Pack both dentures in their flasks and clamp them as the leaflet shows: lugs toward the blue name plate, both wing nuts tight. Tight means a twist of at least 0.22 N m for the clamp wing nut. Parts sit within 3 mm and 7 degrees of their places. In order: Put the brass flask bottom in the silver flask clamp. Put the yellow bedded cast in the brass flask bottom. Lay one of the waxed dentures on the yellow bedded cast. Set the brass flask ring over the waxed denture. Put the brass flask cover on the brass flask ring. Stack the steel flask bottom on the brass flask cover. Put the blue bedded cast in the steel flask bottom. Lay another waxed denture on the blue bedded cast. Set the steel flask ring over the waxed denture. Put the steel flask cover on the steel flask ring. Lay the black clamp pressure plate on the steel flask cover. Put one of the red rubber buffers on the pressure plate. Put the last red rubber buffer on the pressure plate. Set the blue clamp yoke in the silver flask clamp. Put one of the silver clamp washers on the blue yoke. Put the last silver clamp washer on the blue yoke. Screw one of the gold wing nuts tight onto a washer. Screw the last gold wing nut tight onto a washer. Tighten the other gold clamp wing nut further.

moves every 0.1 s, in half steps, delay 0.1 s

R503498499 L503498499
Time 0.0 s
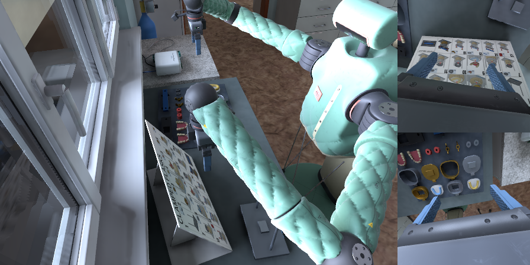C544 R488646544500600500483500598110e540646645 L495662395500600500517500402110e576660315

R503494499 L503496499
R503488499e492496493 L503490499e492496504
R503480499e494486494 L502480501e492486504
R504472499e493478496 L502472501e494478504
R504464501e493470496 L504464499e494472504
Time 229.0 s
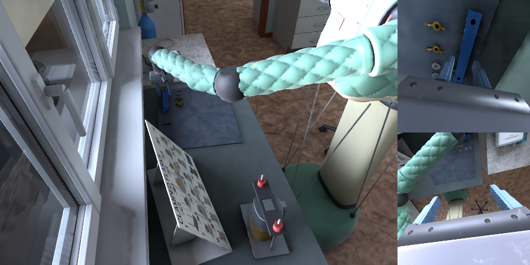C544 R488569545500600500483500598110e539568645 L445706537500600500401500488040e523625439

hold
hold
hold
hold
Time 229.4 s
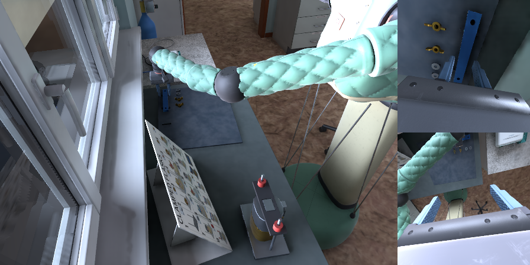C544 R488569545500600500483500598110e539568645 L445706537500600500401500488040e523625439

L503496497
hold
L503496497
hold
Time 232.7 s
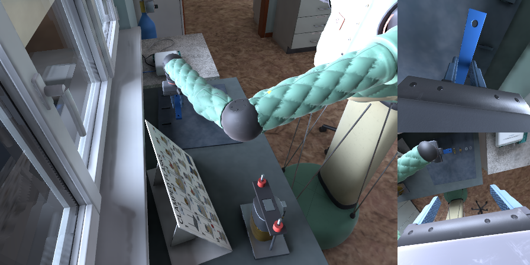C544 R488569545500600500483500598110e540568645 L468695496499600500401499488025e528620385

L558468397
L555468398
L555468398e541486408
L557470399e544484412
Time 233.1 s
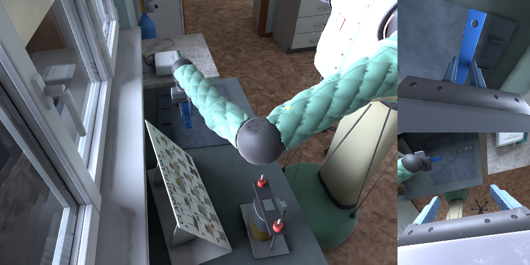C544 R488569544500600500483500598110e540568645 L479690475499600500401499487025e537617363

L557468399e548480413
L558468395e555482411
L558468397e559482412
L558470397e561480417
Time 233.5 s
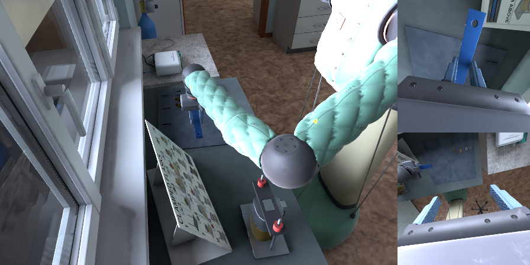C544 R488569545500600500483500598110e540568645 L489685457499600500401499488025e546614348

L555470398
L556468396499498497500
L558468397
L557468399
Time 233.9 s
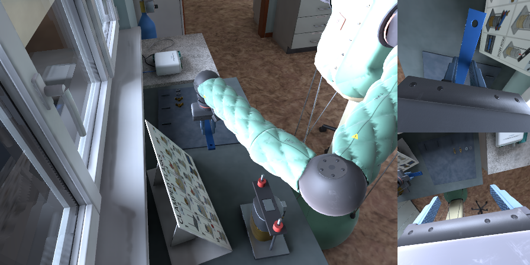C544 R488569545500600500483500598110e540569646 L502678434500600500401500487025e565608325

L557470399500500500500e585474427
L558470397e591470429
L555470398
L556470396
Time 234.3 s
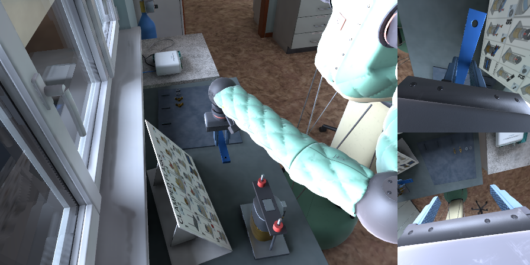C544 R488569545500600500483500598110e540569646 L514672414499600500401499487025e585602310

L558470397
L557470399
L555470400500498500500
L554470400e606470462
